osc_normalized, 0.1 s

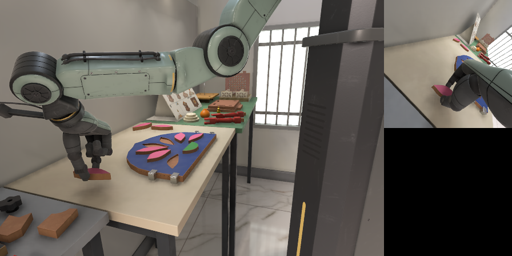R 117 558 53, 0 1 -100, 94 -34 0, 13, tips 20 33 149, 20 79 150, 9 53 78, -13 49 70. Base. Camera -436 410 302, 94 -20 -28, -22 -98 -4

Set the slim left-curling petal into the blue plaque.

[0.000, 0.000, 0.000, 0.000, 0.000, 0.000, 1.00, 0.000, 0.000, 0.000, 0.000, 0.000, 0.000, 0.000, 0.000, 0.000, 0.000, 0.000, 0.000, 0.000, 0.000, 0.000]
